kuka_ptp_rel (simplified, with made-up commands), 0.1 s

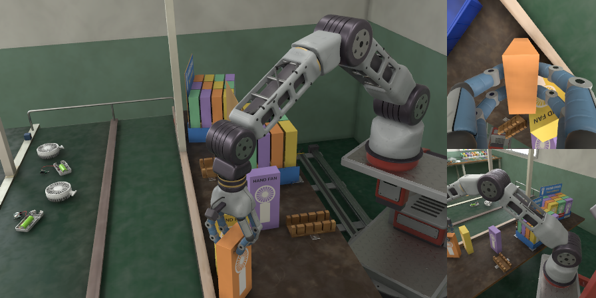R joints 4 48 68 0 63 74, 989 -50 180, 0 0 -100, 21 -98 0, 34, tips 18 -25 146, 18 25 146, -18 25 146, -18 -25 146. Torso joints 381. Base. Camera 1546 492 834, -62 -63 -47, -70 72 -4

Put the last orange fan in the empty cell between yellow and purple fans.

PTP_REL {A1 0.00, A2 -0.96, A3 -1.32, A4 0.00, A5 2.29, A6 0.00}
GRIP(19.3)
